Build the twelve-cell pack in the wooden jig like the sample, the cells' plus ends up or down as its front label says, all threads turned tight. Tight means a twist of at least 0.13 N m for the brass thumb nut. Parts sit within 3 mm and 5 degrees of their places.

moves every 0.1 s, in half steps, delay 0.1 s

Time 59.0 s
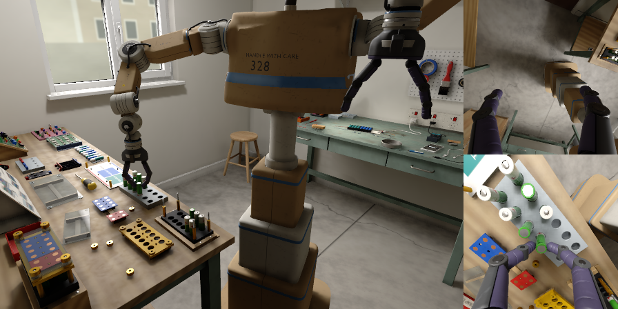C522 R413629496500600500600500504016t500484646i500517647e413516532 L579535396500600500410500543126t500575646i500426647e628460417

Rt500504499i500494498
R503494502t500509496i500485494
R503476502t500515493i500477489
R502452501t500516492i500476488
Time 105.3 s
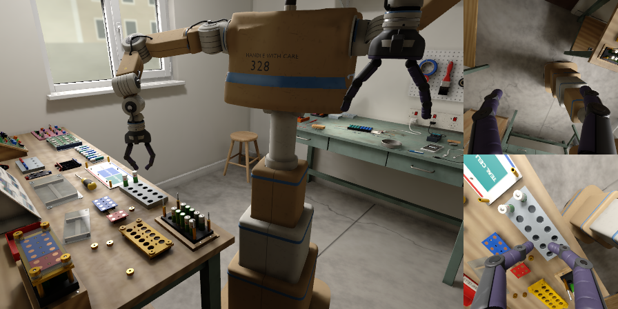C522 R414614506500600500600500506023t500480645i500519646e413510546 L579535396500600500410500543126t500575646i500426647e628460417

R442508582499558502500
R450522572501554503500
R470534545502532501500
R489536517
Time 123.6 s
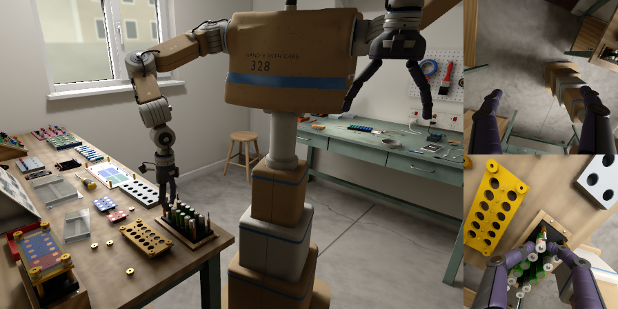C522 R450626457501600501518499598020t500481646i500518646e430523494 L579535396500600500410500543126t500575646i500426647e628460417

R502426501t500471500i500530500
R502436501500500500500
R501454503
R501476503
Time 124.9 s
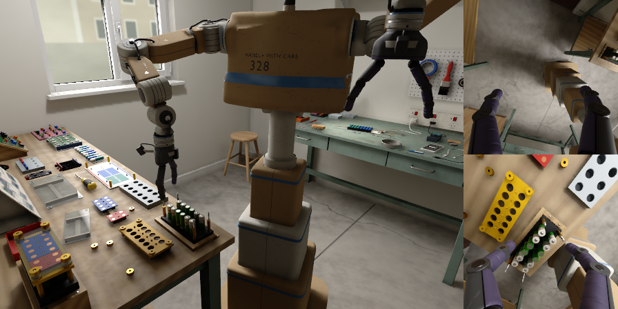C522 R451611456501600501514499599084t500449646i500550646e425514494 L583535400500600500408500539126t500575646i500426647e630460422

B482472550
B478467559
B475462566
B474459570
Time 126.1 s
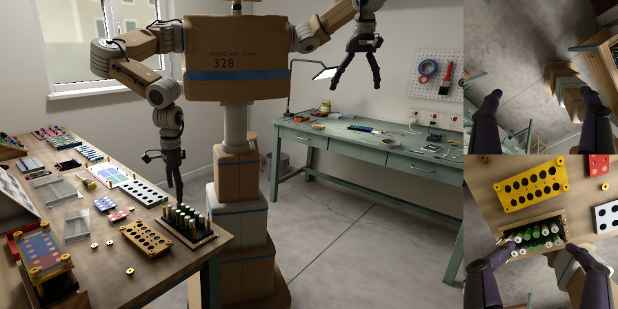C522 R458611450500600501454499589084t500449646i500550646e414514466 L597535481500600500402500479126t500575646i500426647e624460523

B480468556
B482472549
B485478539
B489484528
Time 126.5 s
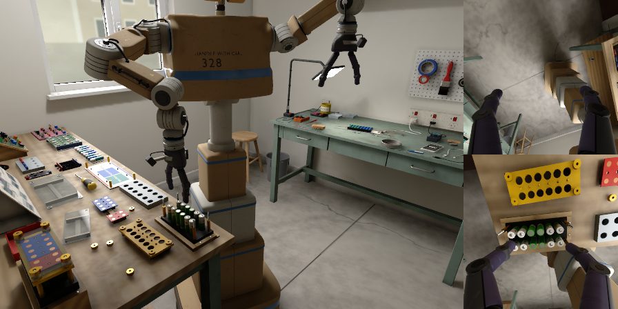C522 R460611449500600501440499580084t500449646i500550646e415514457 L592535502500600500407500463126t500575646i500426647e612460550

B493490517
hold
hold
hold
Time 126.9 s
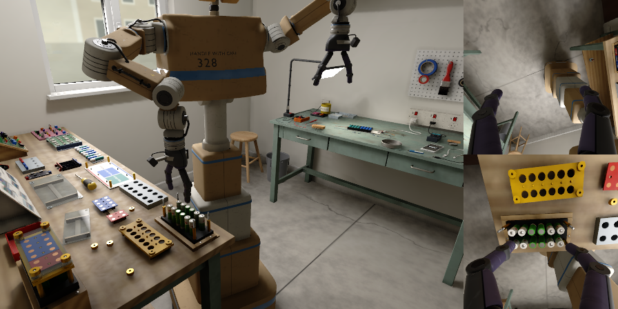C522 R460611449500600501437500578084t500449646i500550646e415514455 L590535507500600500409500459126t500575646i500426647e606460558

hold
hold
hold
hold
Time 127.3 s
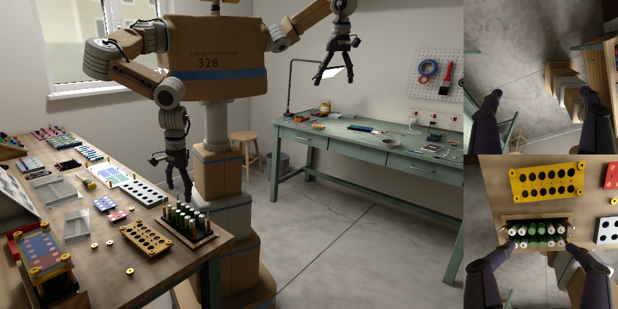C522 R461611449500600501437500578084t500449646i500550646e415514455 L591535508500600500409500459126t500575646i500426647e606460559

hold
hold
hold
R487498494500520500500
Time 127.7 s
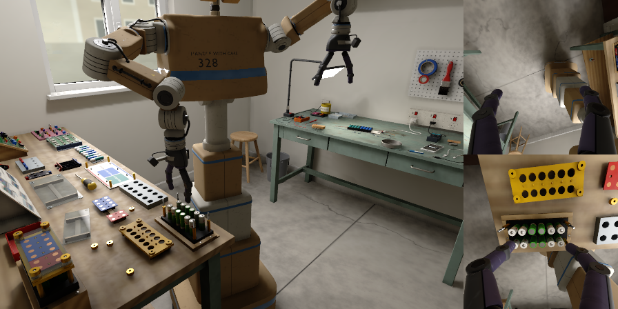C522 R461611449500600501437500578084t500449646i500550646e415514455 L591535507500600500409500459126t500575646i500426647e606460559

R474500486500542500500
R460502477500564500500
R451502469498580499500
R446502466498586499500
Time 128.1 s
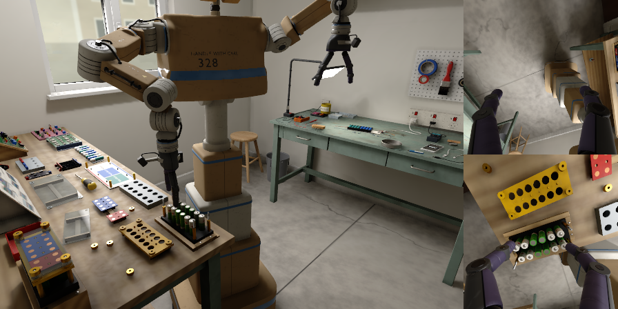C522 R454612445500600501469499595084t500449646i500550646e411515455 L591535507500600500409500459126t500575646i500426647e606460559

R446504466500588500500
R449502465500588500500
R449504468499588502500
R456510472499578502500
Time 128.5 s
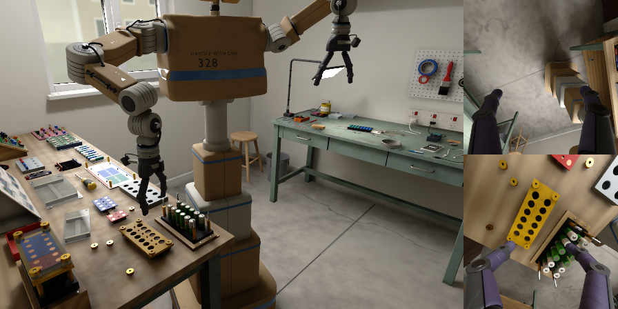C522 R443613436501600500534500594084t500449646i500550646e402517458 L590535507500600500409500459126t500575646i500426647e606460559

R463522479500566500500
R477538488500540500500
R489554495
R497554501
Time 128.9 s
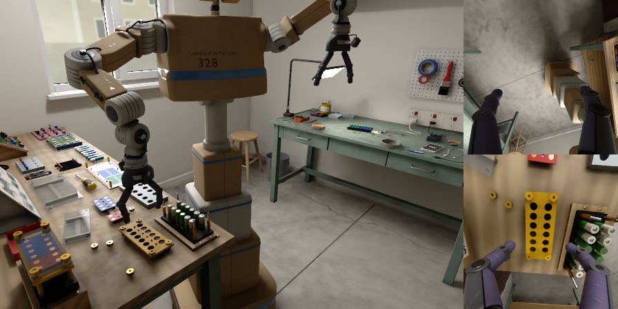C522 R436620432500600500568499573084t500449646i500550646e400520460 L590535507500600500409500459126t500575646i500426647e606460559

R501542503
R501522503
hold
hold
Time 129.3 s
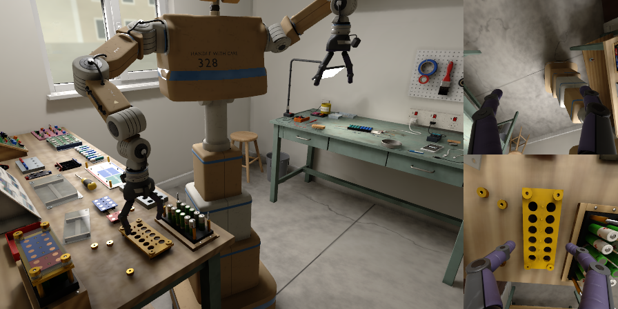C522 R436628432500600500568500574084t500449646i500550646e403526460 L590535507500600500409500459126t500575646i500426647e606460559

hold
hold
hold
R501498503
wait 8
R498514503
R497532505500502500500
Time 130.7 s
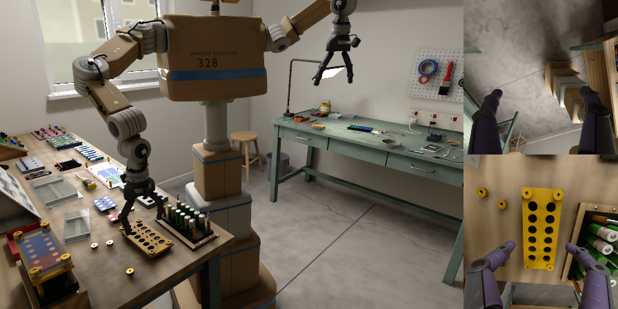C522 R436628432500600500568500574084t500449646i500550646e403526460 L590535507500600500409500459126t500575646i500426647e606460559

R495536504e522518502
R495532504
R498526503
R500520504
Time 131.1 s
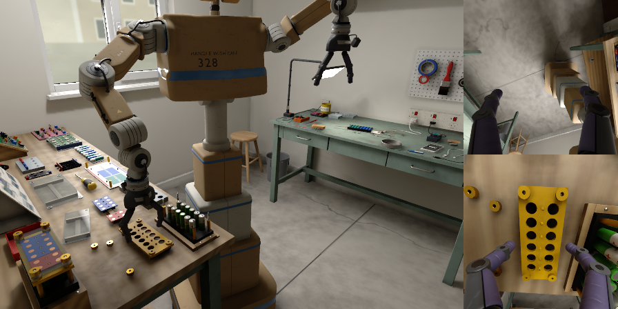C522 R436636432500600500568500573084t500449646i500550646e406530461 L590535507500600500409500459126t500575646i500426647e606460559

R499512502
hold
R501498503
hold
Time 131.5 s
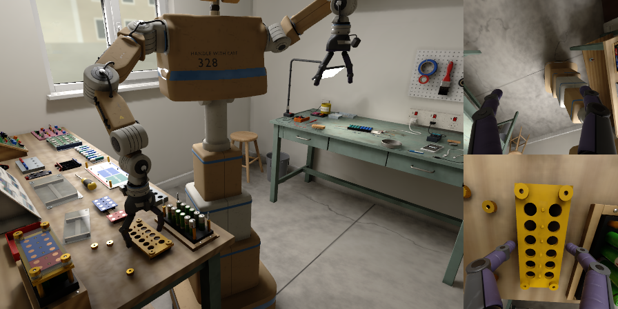C522 R436639432500600500568500573084t500449646i500550646e408532462 L590535507500600500409500459126t500575646i500426647e606460559

hold
hold
Rt500507500i500495500
R499498502500498500500
Ri500495500
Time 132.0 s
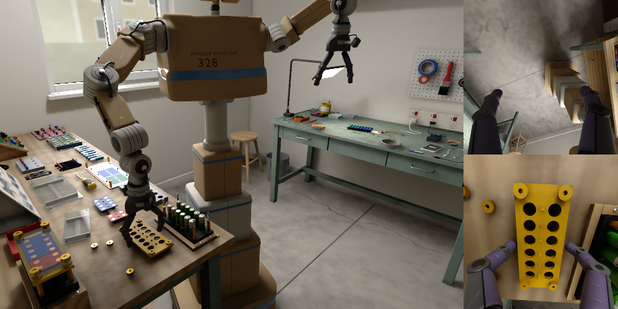C522 R436639432500600500568500573083t500450646i500550646e408532462 L590535507500600500409500459126t500575646i500426647e606460559

R501496503500500500500t500502500i500495500
Rt500496500i500499500
Rt500502500i500491500
Rt500510500i500482499
Rt500519498i500472495
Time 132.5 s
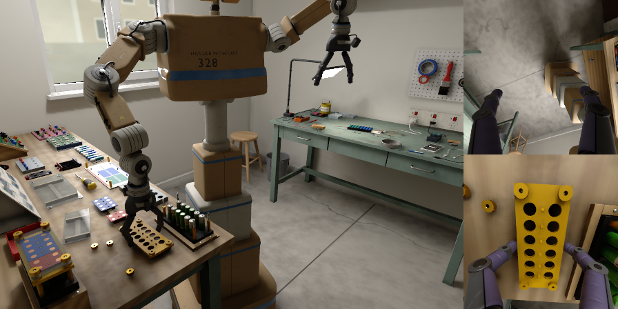C522 R436639432500600500568500573075t500453646i500544647e408532462 L590535507500600500409500459126t500575646i500426647e606460559

hold
Rt500520498i500473495
R498488503
R498474503
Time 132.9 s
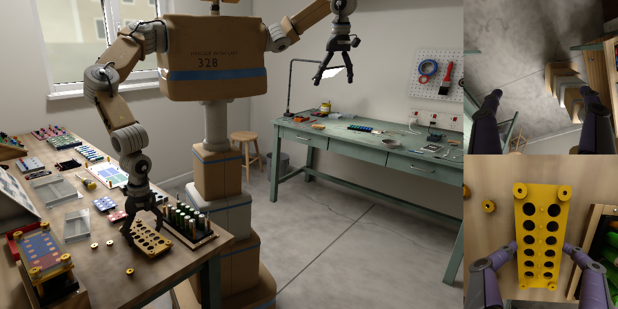C522 R436639432500600500568500574070t500455646i500541646e408532462 L590535507500600500409500459126t500575646i500426647e606460559

R499452502
R499434502
R501410503500502500500
R505396503
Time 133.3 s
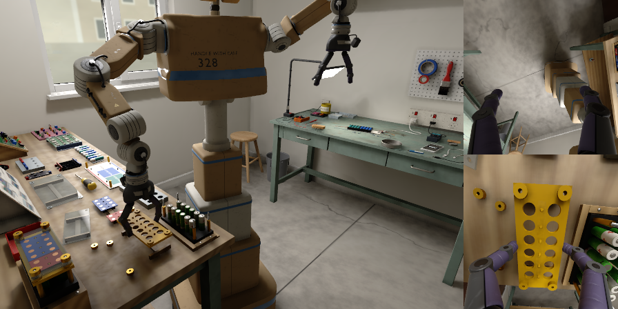C522 R436628432500600500568500573070t500455646i500542647e403527461 L590535507500600500409500459126t500575646i500426647e606460559

R525412501500504500500
R546436498502506501500
R550474499502506501500
R539504501502506501500
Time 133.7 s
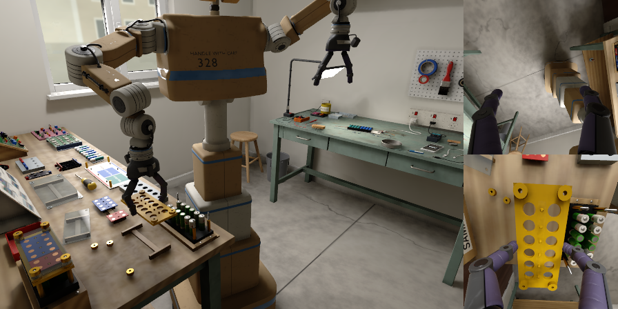C522 R442612432500600500570500571070t500455646i500542647e401518458 L590535507500600500409500459126t500575646i500426647e606460558

R522510502
hold
hold
hold
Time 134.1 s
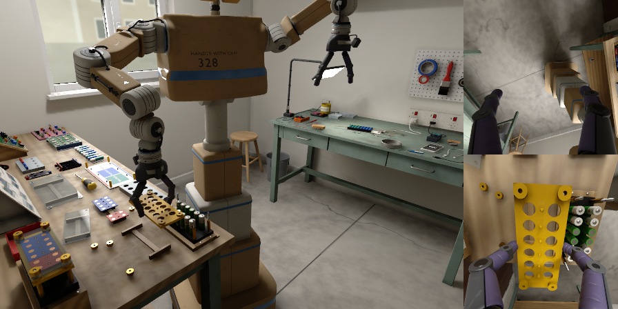C522 R446614432500600500572500569070t500455646i500542647e407519457 L590535507500600500409500459126t500575646i500426647e606460559

hold
hold
hold
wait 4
R515498517
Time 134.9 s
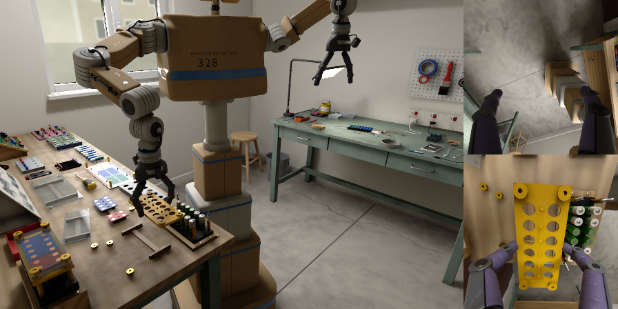C522 R446614432500600500572500569070t500455646i500542647e407519457 L590535507500600500409500459126t500575646i500426647e606460559

R532498532
R551498551e528506496
R562500563e538508496
R561504562
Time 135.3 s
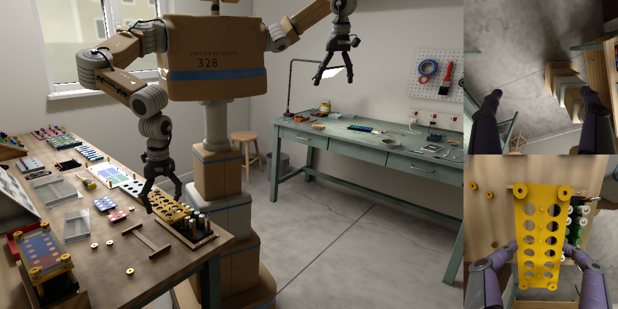C522 R453614438500600500572500569070t500455646i500542647e409520457 L590535507500600500409500459126t500575646i500426647e606460559

R550508552
R533516535
R514524518
R503516507
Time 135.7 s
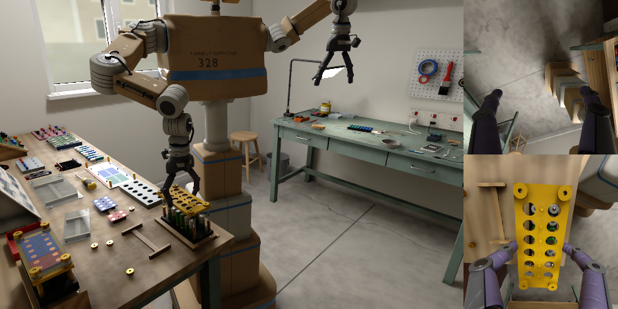C522 R464617448500600500572500569070t500455646i500542647e417524457 L591535507500600500409500459126t500575646i500426647e606460559

hold
R499498502
R499496502498500499500
R499496502
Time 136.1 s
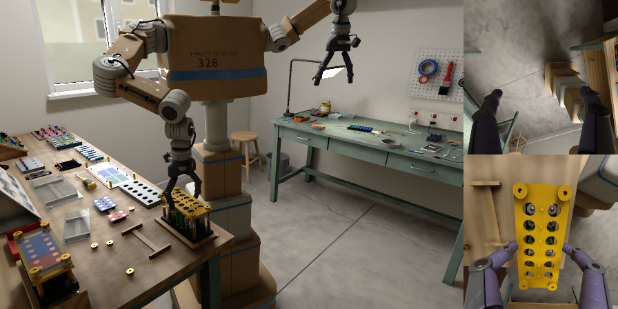C522 R464619449500600500572500569070t500455646i500542647e418525458 L590535507500600500409500459126t500575646i500426647e606460559

hold
hold
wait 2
R497498501
hold
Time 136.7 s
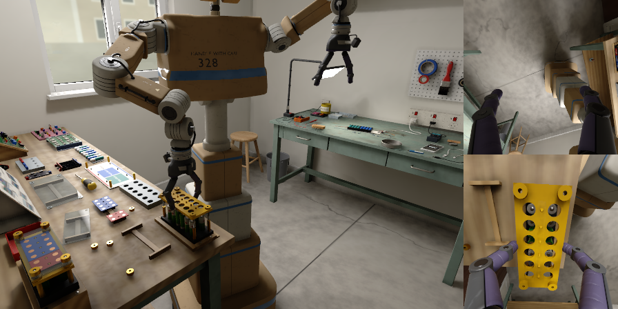C522 R464619449500600500572500569070t500455646i500542647e418525458 L591535507500600500409500459126t500575646i500426647e606460559

hold
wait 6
R500502504
R501508506
R501510506
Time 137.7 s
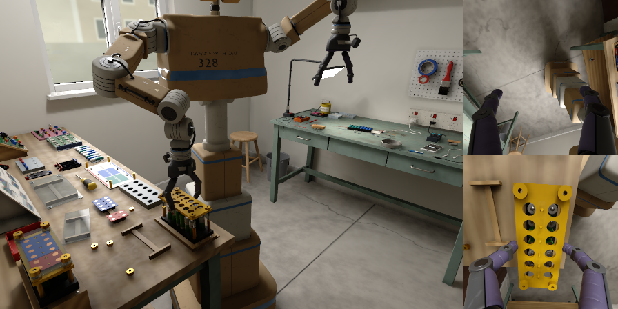C522 R464620449500600500572500569070t500455646i500542647e418526458 L591535507500600500409500459126t500575646i500426647e606460559

R500508504
hold
hold
hold
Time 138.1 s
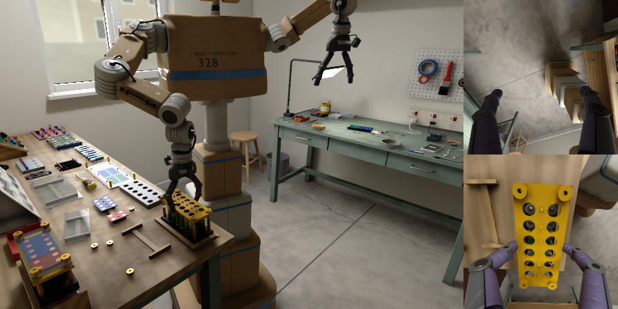C522 R465622449500600500572500569070t500455646i500542647e418527458 L591535507500600500409500459126t500575646i500426647e606460559

hold
R499512502
R499526502
R498526503
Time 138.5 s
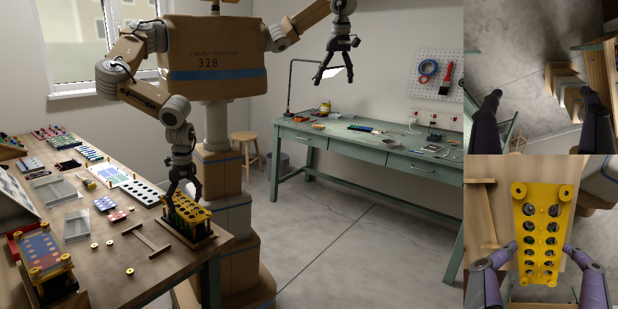C522 R465624449500600500572500569070t500455646i500542647e419528458 L591535507500600500409500459126t500575646i500426647e606460559

R499516502500500500500
R499508502
R499504502
hold
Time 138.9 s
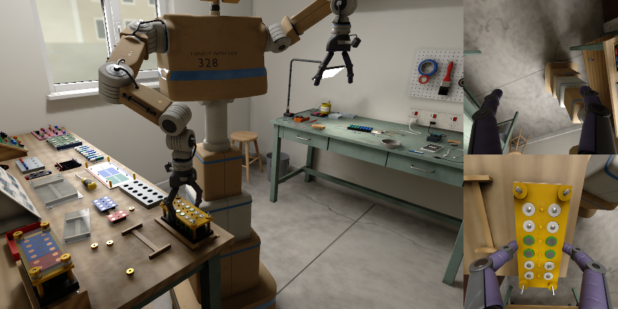C522 R465628449500600500572500570070t500455646i500542647e420530459 L591535507500600500409500459126t500575646i500426647e606460559

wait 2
Rt500516499i500477497
Rt500505503i500489502
Rt500488504i500506504
Rt500476501i500523502
Rt500475498i500528499
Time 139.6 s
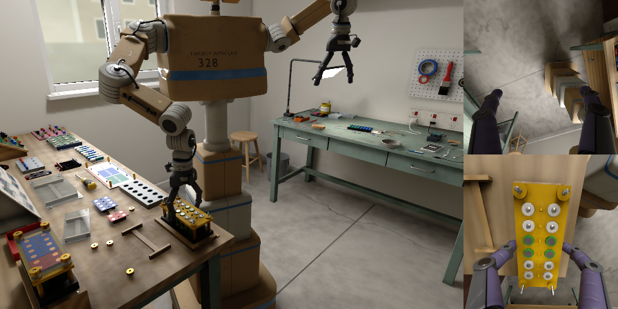C522 R465628449500600500572500570078t500449650i500544650e420530459 L591535508500600500409500459126t500575646i500426647e606460559

Rt500482496
Rt500491498i500515497
hold
Rt500499500
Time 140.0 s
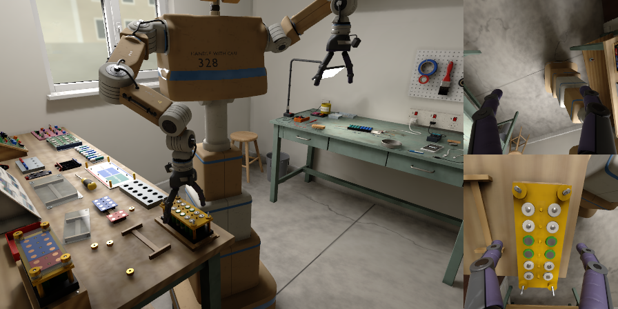C522 R465628449500600500572500570126t500426646i500572648e420530460 L591535507500600500409500459126t500575646i500426647e606460558

hold
R497484501t500512500i500488500
R496462502
R487442506t500510499i500490499
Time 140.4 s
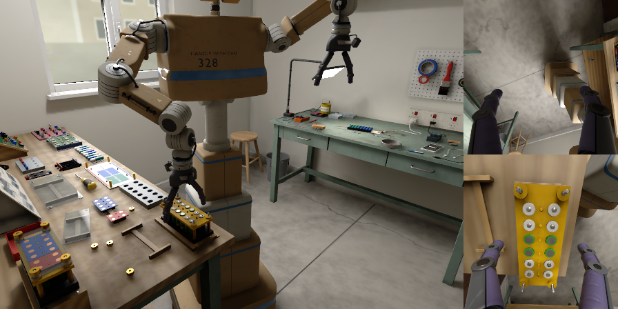C522 R465626449500600500572500570119t500432647i500568648e420530459 L591535507500600500409500459126t500575646i500426647e606460559

R469430509t500507499i500491499e464456487
R443440512t500506499i500490499e445450489
R415470520t500506500i500489500e422464503
R395492524t500506500i500488500
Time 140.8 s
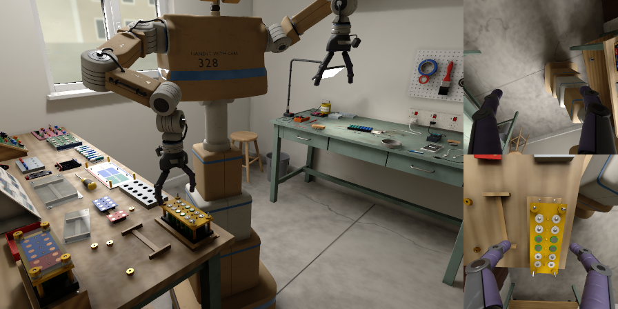C522 R456614451500600499572500570097t500442646i500555647e411521457 L591535507500600500409500459126t500575646i500426647e606460559

R391498524t500507500i500488497
R394498523t500507500i500488493
R394498523t500508500i500489489
R395498524t500508498i500495493
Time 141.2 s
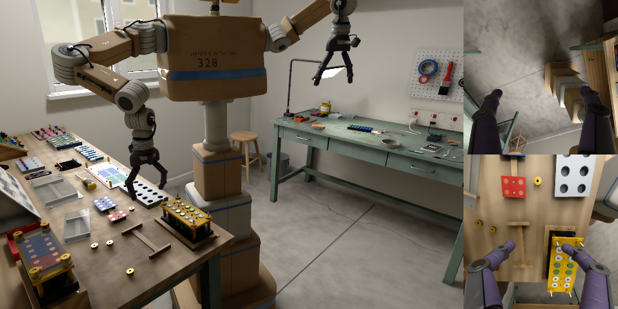C522 R433614456500600500572500570073t500450646i500540642e389518463 L590535507500600500409500459126t500575646i500426647e606460559

R393498525500502500500t500508495i500497495
R401504523t500508492
R415514520
R438532516t500504494
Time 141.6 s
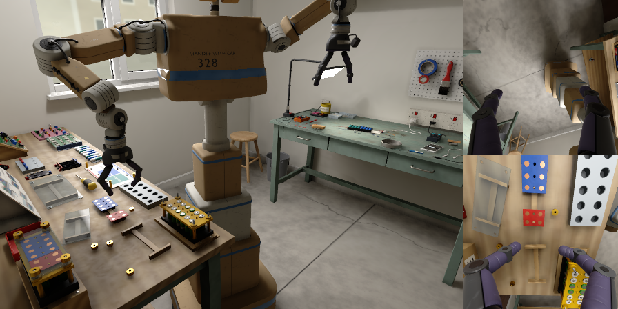C522 R413614460500600500572500569060t500459641i500536636e371513475 L590535507500600500409500459126t500575646i500426647e606460558

R466548509t500502500i500497499
R485552505t500504502i500491498
R496548502t500500499i500501500
R501532503t500502499i500498500
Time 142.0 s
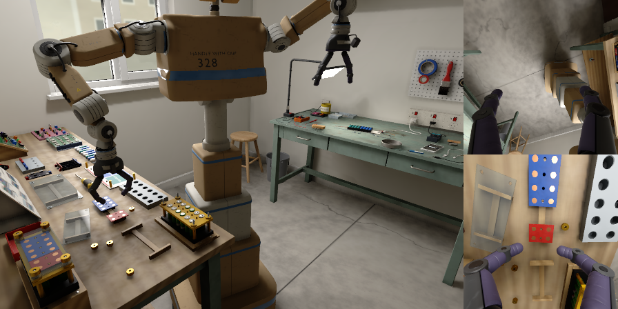C522 R404625462500600500572500569050t500464639i500531635e369515479 L590535507500600500409500459126t500575646i500426647e606460558

Rt500499497i500505501
R501500503t500500498
hold
hold
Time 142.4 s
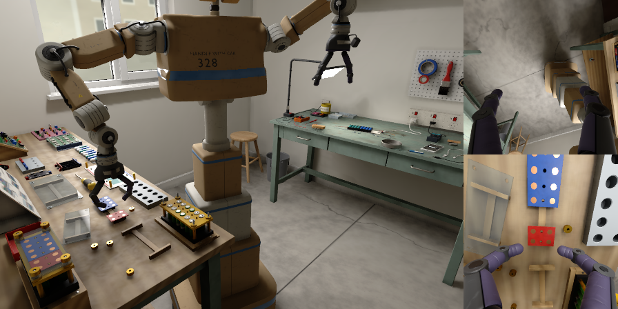C522 R404629462500600500572500569054t500464635i500535635e370518478 L590535507500600500409500459126t500575646i500426647e606460558

hold
hold
R503496502
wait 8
R501518503
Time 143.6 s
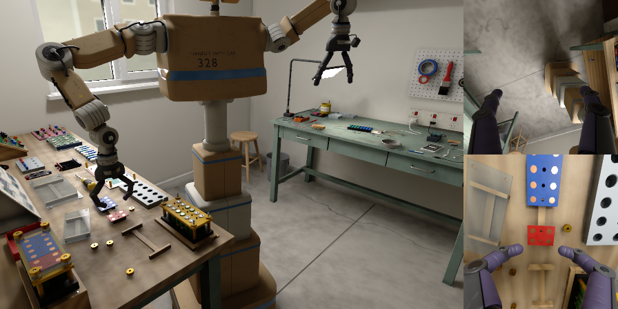C522 R404629462500600500572500569054t500464635i500535635e370518478 L590535507500600500409500459126t500575646i500426647e606460558

R500536504
R500542504
R501538503
R501530503
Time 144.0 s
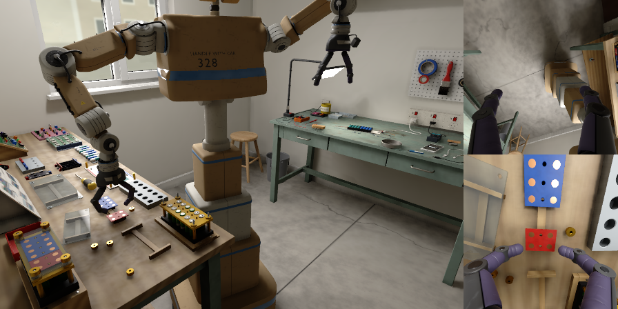C522 R404635462500600500572500569054t500464635i500535635e373522477 L590535507500600500409500459126t500575646i500426647e606460558

R501522503
R501512503
hold
R501500503
